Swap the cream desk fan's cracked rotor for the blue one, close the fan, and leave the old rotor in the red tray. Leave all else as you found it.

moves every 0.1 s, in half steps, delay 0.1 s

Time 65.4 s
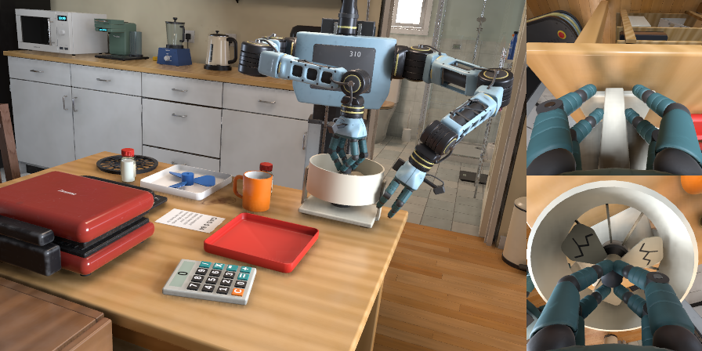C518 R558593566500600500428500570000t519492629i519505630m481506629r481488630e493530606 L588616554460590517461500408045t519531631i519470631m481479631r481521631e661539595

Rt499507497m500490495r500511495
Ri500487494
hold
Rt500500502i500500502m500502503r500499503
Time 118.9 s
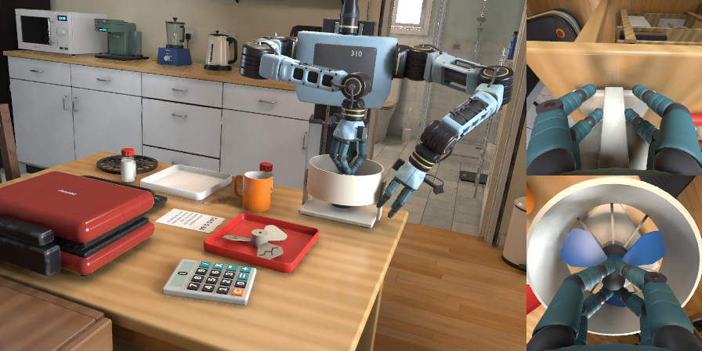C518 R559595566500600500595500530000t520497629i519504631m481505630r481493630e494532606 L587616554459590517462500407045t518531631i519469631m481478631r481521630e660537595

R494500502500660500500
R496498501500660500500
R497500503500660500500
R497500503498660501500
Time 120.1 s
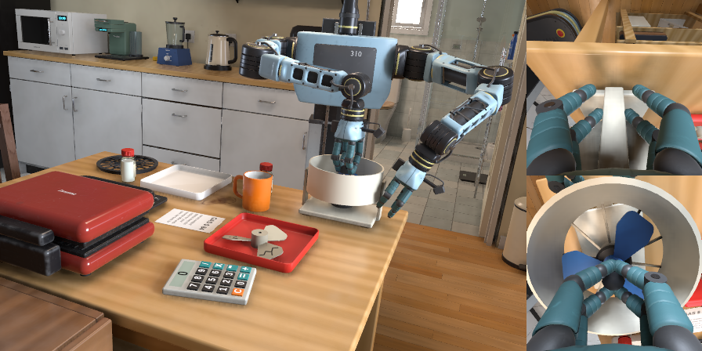C518 R559595566500600500429500429000t520497629i519504631m481505630r481493630e494532606 L587616554459590517462500407045t518531631i519469631m481478631r481521630e661537595

R499498503500658500500
R499498503498650501500
R499494503498610501500
R499492503
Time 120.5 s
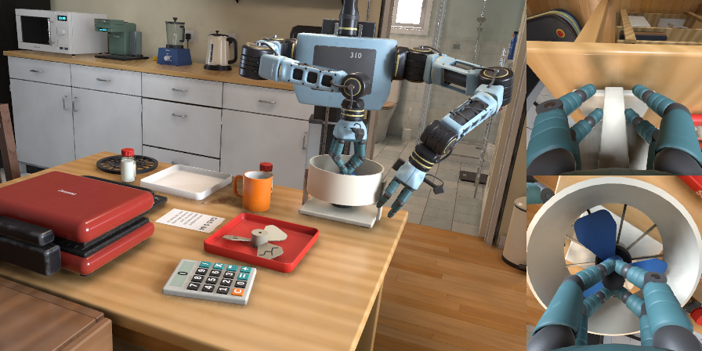C518 R559595566500600500400500504000t520497630i519504631m481505630r481493630e494533606 L587616554459590517462500407045t518531631i519469631m481478631r481521630e661538595

R498490501
hold
hold
R499492503
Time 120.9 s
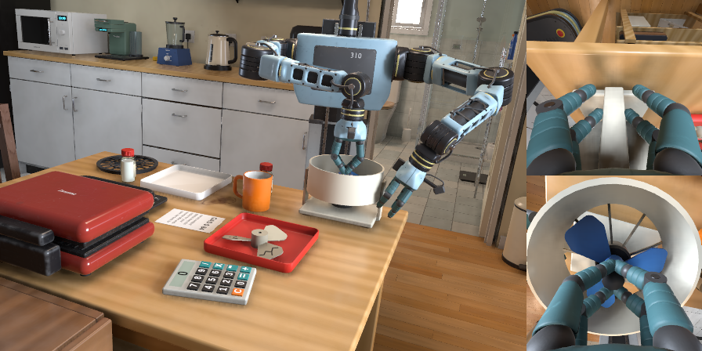C518 R559595566499600500401499514000t520497630i519504631m481505630r481493630e494533606 L587616554459590517462500407045t518531631i519469631m481478631r481521630e661538595

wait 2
R499496503t499506497i500486493m500490495r500510495
R499500503500498500500t499498499i500497497m500499498r500502498
R499500503500496500500t499488501i500510500m500510501r500492501
R499500503500490500500t499486501i500514500m500513501r500489501
R499498503500472500500t499486502i500515501m500514502r500488502
R497500503500448500500t499492501i500512500m500512501r500490501
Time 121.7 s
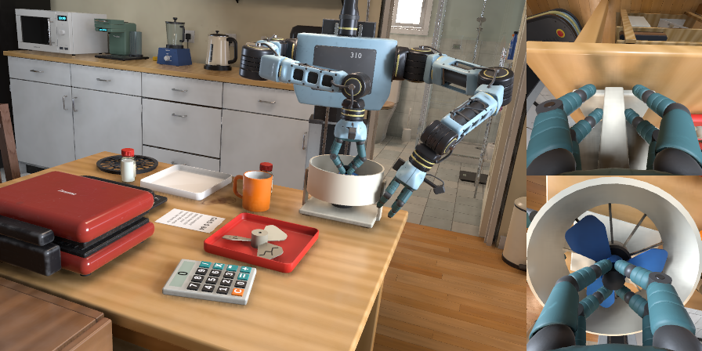C518 R559595566499600500401499511013t519485630i519514631m481514630r481486631e494533606 L588616554459590517462500407045t518531631i519469631m481478631r481521630e661538595

R497500503502410499500t499498500i500504500m500504500r500496500
R497500503502378499500t500501500i500499500r500500499e504498499
R499498503500354500500m500498500r500502500
R499498503500344500500t500501500
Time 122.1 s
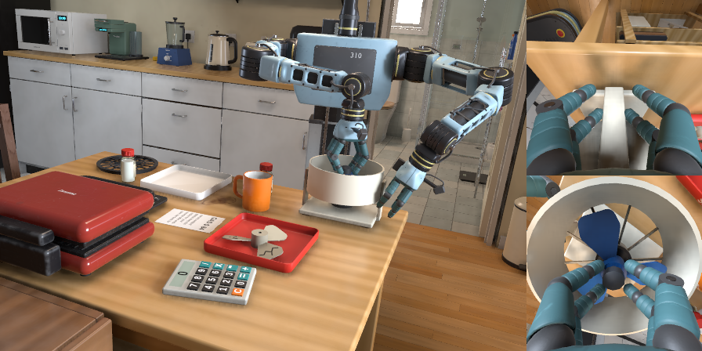C518 R559595566500600500408500461023t519481631i519520631m481520631r481480631e494533606 L587616554459590517462500407045t518531631i519469631m481478631r481521630e661538595

R499498503500340500500
R497498503502340499500e504498499
R497498503502340499500
R499498503500340500500
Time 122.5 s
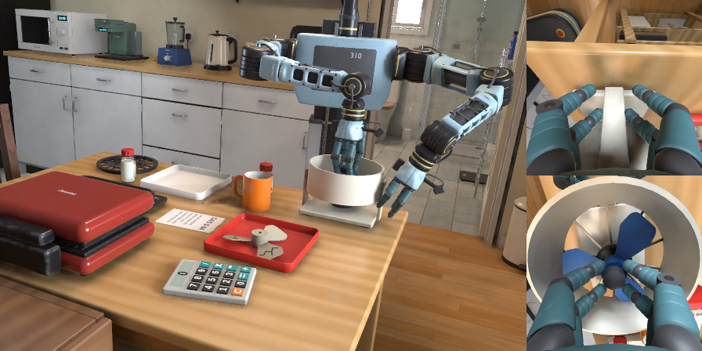C518 R559595566499600500472500404021t519481631i519519631m481519631r481481631e494533606 L587616554459590517462500407045t518531631i519469631m481478631r481521630e661538595

R499498503500340500500
R499498503500340500500e504498499
R498498501502340499500
R498498501502340499500
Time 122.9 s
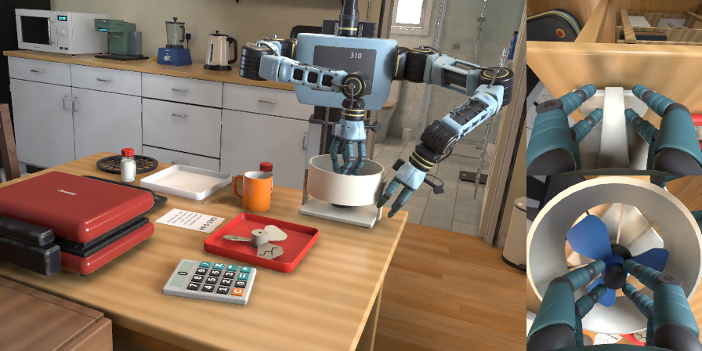C518 R559595566499600500558500418021t519481631i519518631m481519631r481482631e494533606 L587616554459590517462500407045t518531631i519469631m481478631r481521630e661538595

R499498503502340499500e504496499
R499498503500340500500
R497498503500340500500
R497498503500340500500
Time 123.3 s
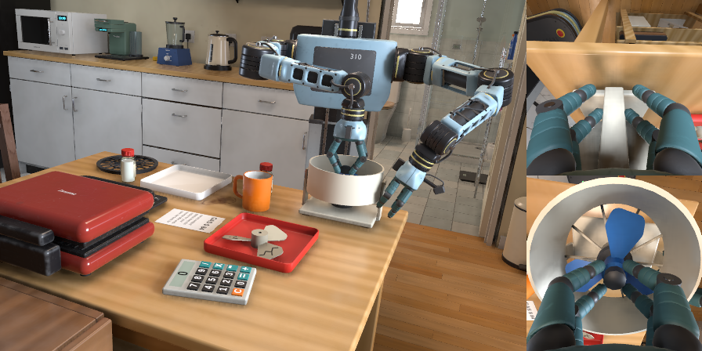C518 R559595566500600500600500494021t519481631i519518631m481519631r481482631e494532606 L587616554459590517462500407045t518531631i519469631m481478631r481521630e661539595

R497498503500340500500e504498499
R499498503500340500500
R499498503500340500500
R499498503500340500500
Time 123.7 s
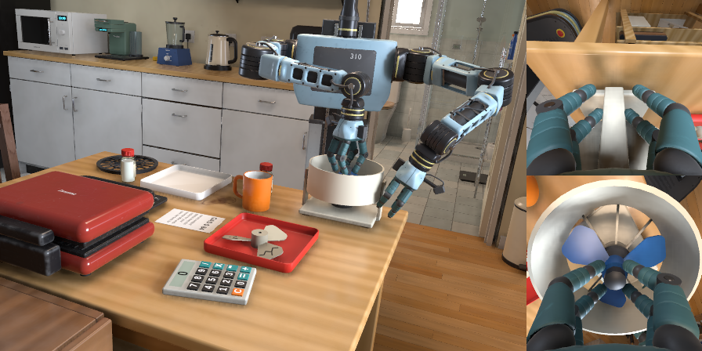C518 R559595566500600500567500574021t519481631i519518631m481519631r481482631e494532606 L587616554459590517462500407045t518531631i519469631m481478631r481521630e661538595

R499498503500340500500e504498499
R499498503500340500500
R499498503500340500500
R499498503500348500500
